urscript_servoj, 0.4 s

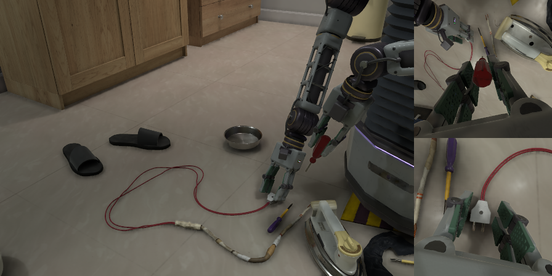R joints 15 21 -61 42 -3 -10 55, 462 -248 35, 49 11 -86, 23 -97 0, 45. L joints 45 18 -92 83 42 -53 -83, 452 -87 284, 17 -29 -94, -32 89 -33, 26. Torso joints 17. Camera 1084 489 756, -41 -77 -49, -88 48 -2
servoj([0.2556, 0.3690, -1.0698, 0.7293, -0.0601, -0.1814, 0.9555]) # right
rq_move(152) # right
servoj([0.7883, 0.3083, -1.6019, 1.4572, 0.7317, -0.9195, -1.4556]) # left
rq_move(195) # left
set_torso([0.017])

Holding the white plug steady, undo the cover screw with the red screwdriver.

servoj([0.2317, 0.3484, -1.0035, 0.7128, -0.1310, -0.1601, 0.9595]) # right
rq_move(255) # left
